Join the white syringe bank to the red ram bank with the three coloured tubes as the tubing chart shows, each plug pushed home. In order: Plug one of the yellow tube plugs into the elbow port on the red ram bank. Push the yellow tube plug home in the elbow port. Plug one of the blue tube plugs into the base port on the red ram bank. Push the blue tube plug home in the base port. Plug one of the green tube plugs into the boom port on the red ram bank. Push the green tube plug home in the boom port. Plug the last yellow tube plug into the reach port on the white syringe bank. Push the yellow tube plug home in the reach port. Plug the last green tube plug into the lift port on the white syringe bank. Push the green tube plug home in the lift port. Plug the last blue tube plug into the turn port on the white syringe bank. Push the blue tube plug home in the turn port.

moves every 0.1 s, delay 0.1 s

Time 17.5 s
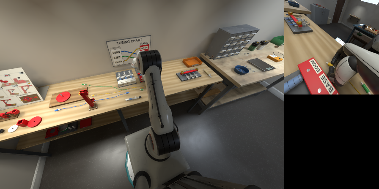C554 R533686424522595521574498433000t524551652i526579654m509562600r486557590l470556581e511566347

Rt501504499i500496499m500500496r500500496
Rt501503500i500497500m500500496r499501496l500501497
Rt501505499i501495498m500500496r499501496l500501497
R500499499t501507498i501493497m500500496r500501496l500501497
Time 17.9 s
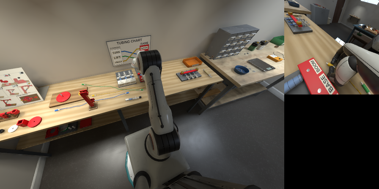C554 R533686424522595521574498433000t524551653i526580655m509562595r486557585l470557577e511566347

R500493499500500501500t502509497i502491496m500500496r500501496l500501497
R501485499500501502500t502510496i502490495m500501497l500501497
R502476500499505507500t502506498i501494497m500501497r499502498
R503473500498508512500t501502499i500497499m500502498l500501498
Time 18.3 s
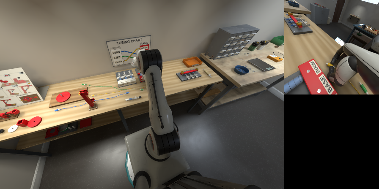C554 R533683424520596521574499432000t524551653i527579655m509562591r486558581l469558573e512565346

R505471501497509515500t502504498i501496498r499502499l500501499
R506472502497509516500t502506497i501495497r500502499
R508472503498509516500t501508497i501493496
R509473502498510515500t501509497i501492496
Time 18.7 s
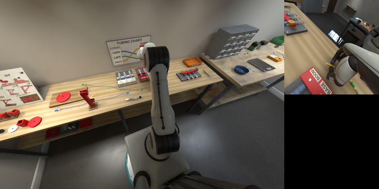C554 R534670424500599516561512422000t525551653i526579655m509564589r486561579l469560572e521559343

R511473502497510515500t502510496i502491495
R512475503497509516500t502510496i502490495
R514475504497509516500t502513495i502488494
R514475504497509516500
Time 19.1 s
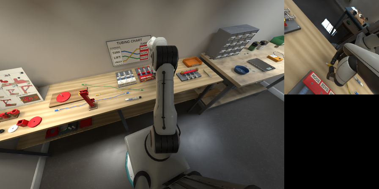C554 R537659425480597513545521413000t524551653i526579655m509564589r486561579l469560572e530560344

R513476504498509515500
R510476504498510515500
R501478505497509515500
R492481506498509516500
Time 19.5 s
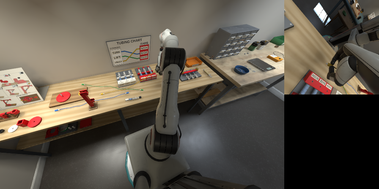C554 R541648428460591514526526407000t524552653i526579656m509564589r486561579l469560572e539565347

R482491505498509516500
R477499503498509516500
R474505501497510515500
R474507501497510516500
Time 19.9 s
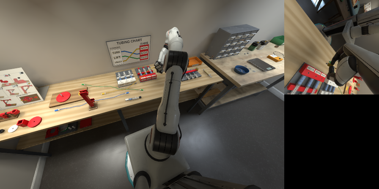C554 R532644430443580517507526404000t524552653i526579656m509564589r486561579l469560572e542569349

R474508501498509516500
R474507500498509516500
R474507500498510516500
R475508500498510516500
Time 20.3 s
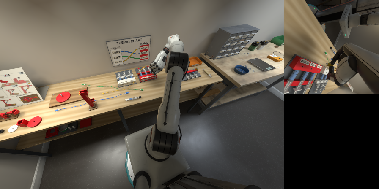C554 R520647431429566523488521403000t524552653i526579656m509564589r486561579l469560572e544570350

R475510501498510516500
R476512502498510515500
R478515503498509515500
R481517504498509516500t504513494
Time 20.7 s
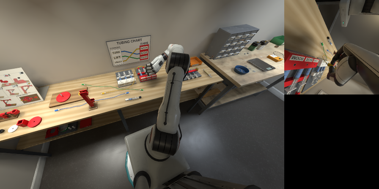C554 R508651433420550532470512405000t524552653i526579656m509564589r486561579l469560572e546572351

R485520505498510516500
R489522506498510515500
R493521505499507510500
R496518504500504505500
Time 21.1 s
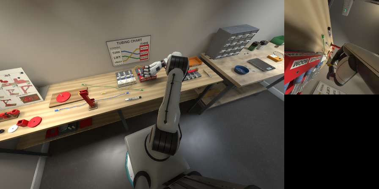C554 R502658437415533542456500410000t525552653i526579656m509564589r486561579l469560572e548580355

R498509502500502502500
R500503500500501501500
hold
Rt503509496i502491496
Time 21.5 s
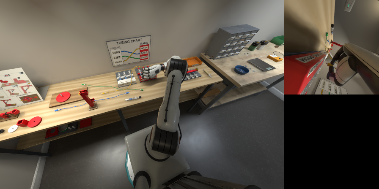C554 R502662438415530544454499411000t525552653i526579656m509564589r486561579l469560572e548582356

Rt503505498i501495498
Rt502505498
R499499498
R498499498
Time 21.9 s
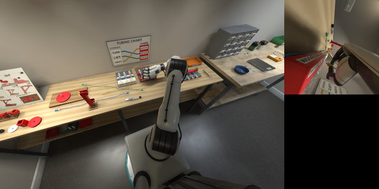C554 R502662438415530544454499411000t526552654i526579656m509564589r486561579l469560572e548582356

hold
hold
hold
R500502500501500500500
R501506501
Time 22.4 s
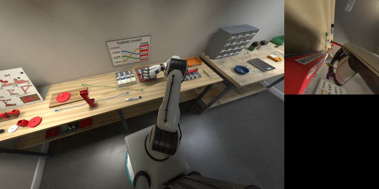C554 R501662438415530544454499411000t525552654i526579656m509564589r486561579l469560572e548582356

R501507501501500500500
R500505499
R499503499
R500503499
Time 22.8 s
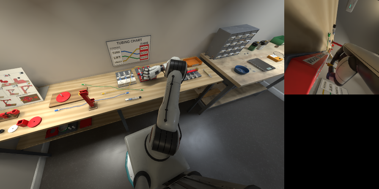C554 R502665439415530544454500411000t525551654i526579656m509564589r486561579l469560572e548584357

R500504499
R500503498
hold
Rt502507497i501493497
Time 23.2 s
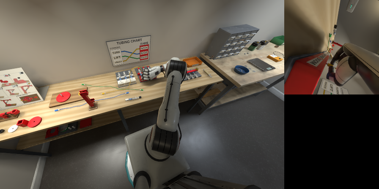C554 R502666439415530544454500411000t525552654i526579656m509564589r486561579l469560572e549585357

Rt502508496i501492496
Rt502510496i502491496
R499501499t502512495i502489495
R500502498t502513494i502488494
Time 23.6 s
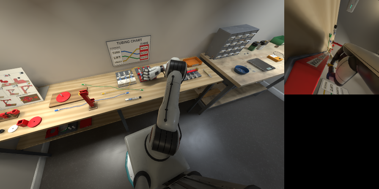C554 R502666439415530544454500411000t525552654i526579656m509564589r486561579l469560572e549585357

R500504498
R500505498t503514493i503486493
R500505498t503514494
R500505498
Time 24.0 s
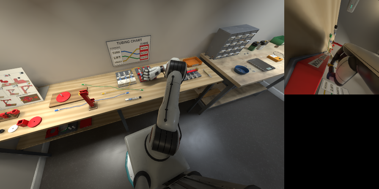C554 R502667439415530544453500411000t525552654i526579657m509564589r486561579l469560572e549586357

R500506498
hold
hold
hold
